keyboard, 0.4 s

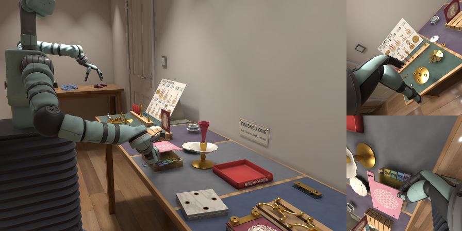R -64 412 1084, 21 14 97, 9 98 -16, 0, tips 13 33 104, 18 42 105, 3 42 105. L -509 184 1795, 0 100 0, -88 0 -47, 81, tips 13 10 103, 18 -89 104, 3 -90 105. Base. Camera 1289, 0 23 97, 100 0 0

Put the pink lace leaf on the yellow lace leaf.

R> a1 f8 w2 q1
